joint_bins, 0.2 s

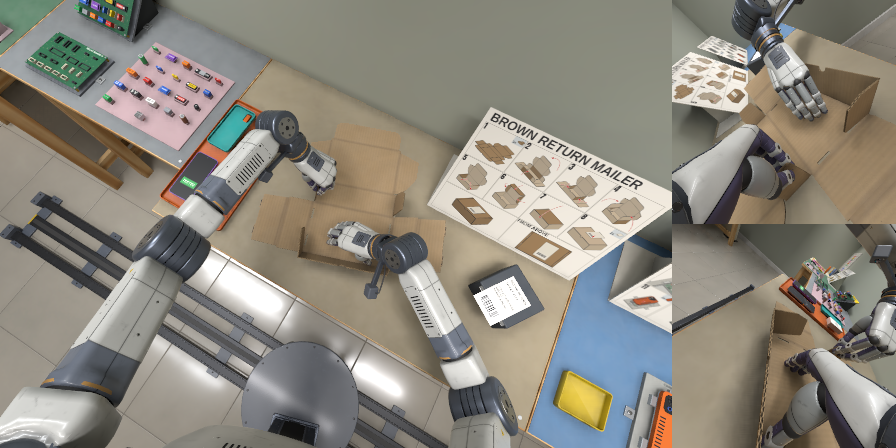R joints 28 24 -43 93 57 -65 -36, 501 -44 815, 3 3 -100, 30 95 3, 96, tips 14 -12 123, 21 106 124, 5 105 125, -12 107 122, -28 105 102. L joints 58 9 -45 40 76 -83 -84, 637 75 860, 1 4 -100, 19 98 4, 0, tips 16 -39 124, 22 -52 126, 4 -49 125, -12 -46 121, -28 -49 110. Torso joints 750. Base. Camera 303 -37 1645, 30 5 -95, 24 -97 2

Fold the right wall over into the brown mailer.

132 129 128 134 131 122 128 255 128 128 128 128 128 128 127 129 128 128 128 128 128 128 128 127 129 128 132 128 128 130 0 128 128 128 128 128 128 128 128 128 128 128 128 128 128 128 128 128 128 128
